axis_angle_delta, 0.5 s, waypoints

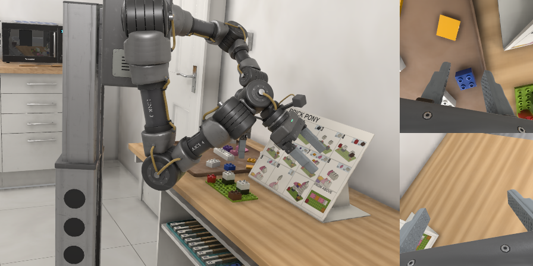R 502 -346 251, 75 -22 -63, -42 -89 -19, 110. L 433 282 72, 0 0 -100, -10 -99 0, 44. Base. Camera 112 -1443 566, 9 97 -24, 99 -7 7

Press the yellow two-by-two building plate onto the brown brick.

right position: 0.0 0.0 0.0
left position: 6.7 12.3 -1.7; rotation: 0.02 0.01 -1.00 12.9
